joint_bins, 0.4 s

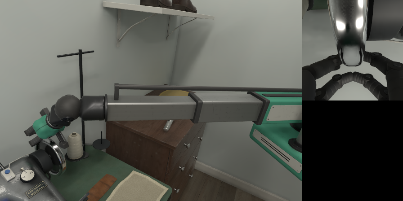R joints -88 220 253 -35 -59 -36, 213 1075 138, 51 50 -70, -69 72 0, 15, tips 17 -14 145, 18 17 146, -18 4 141, -18 -5 141. Torso joints 840. Camera -445 887 583, 87 -28 -41, -26 -96 11

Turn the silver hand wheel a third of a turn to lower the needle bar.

122 116 116 112 132 140 0 128 128 128 128 128 128 128 128 128 128 128 128 128
